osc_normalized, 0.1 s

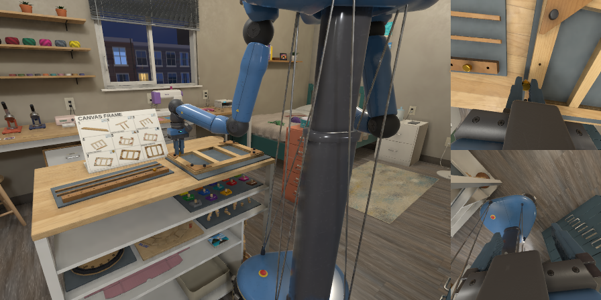R 235 -205 115, 0 0 -100, 0 -100 0, 94. L 288 549 93, 0 1 -100, 49 -87 -1, 16. Base. Camera -859 448 472, 94 -11 -31, -12 -99 -1

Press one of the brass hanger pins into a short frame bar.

[0.000, 0.000, 0.000, 0.000, 0.000, 0.000, -0.99, 0.100, -0.148, 0.002, 0.000, 0.000, 0.000, 1.00, 0.000, 0.000, 0.000]
